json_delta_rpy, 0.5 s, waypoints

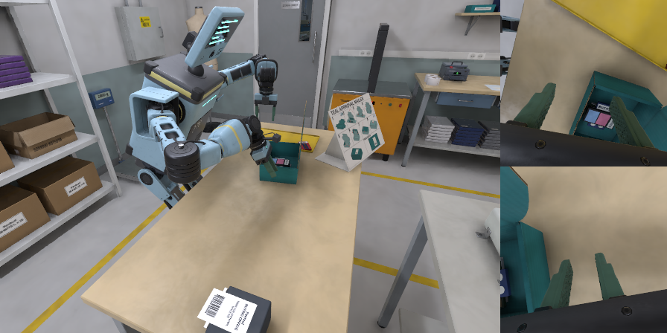R 498 -224 115, 47 2 -88, 1 -100 -1, 30. L 396 156 193, -2 -10 -99, 100 9 -3, 71. Base. Camera 609 -1078 650, -20 84 -51, 97 22 -2

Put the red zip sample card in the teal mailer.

{"right": {"position": {"x": 0.4, "y": -0.1, "z": -1.1}, "rotation": {"roll": -0.1, "pitch": 0.1, "yaw": 0.0}}, "left": {"position": {"x": 71.6, "y": 56.9, "z": -34.0}, "rotation": {"roll": 1.2, "pitch": 6.0, "yaw": 47.5}}}
